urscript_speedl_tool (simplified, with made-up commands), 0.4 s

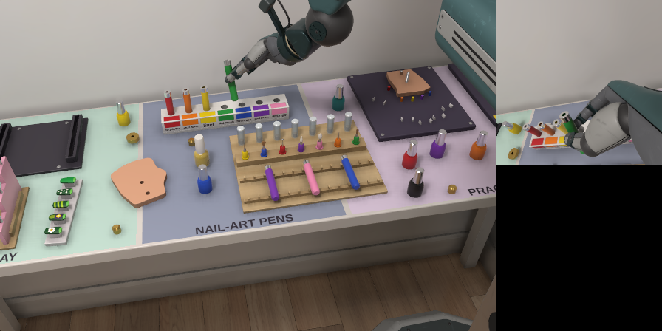R -55 547 839, -81 57 -14, 9 36 93, 2, tips 15 34 124, 16 58 125, 6 45 62. Base. Camera 674, -3 68 73, 100 5 0

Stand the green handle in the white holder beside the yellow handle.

speedl(in_tool([-0.012, 0.079, 0.061, -0.18, 0.35, -0.78]), a=5)
rq_move(254)
set_thumb([0.000, 0.000, 0.000])
set_index([0.000, 0.000, 0.000])
set_middle([0.000, 0.000, 0.000])
set_base([0.000, 0.000, 0.000])
